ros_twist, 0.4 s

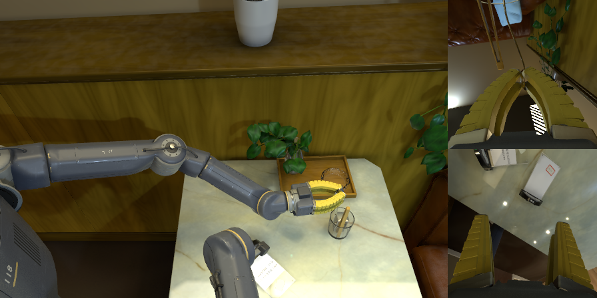R 507 -146 268, 0 0 -100, 21 -98 0, 110. L 937 38 217, 97 -23 0, 23 97 0, 3. Camera 434 -452 1179, 18 63 -75, 94 -34 -6

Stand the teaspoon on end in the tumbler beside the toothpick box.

right_twist: {linear: {x: 0.000, y: 0.000, z: 0.000}, angular: {x: 0.00, y: 0.00, z: 0.00}}
right_gripper: {position: 0.110}
left_twist: {linear: {x: -0.005, y: -0.001, z: -0.048}, angular: {x: 0.00, y: 0.00, z: 0.00}}
left_gripper: {position: 0.000}
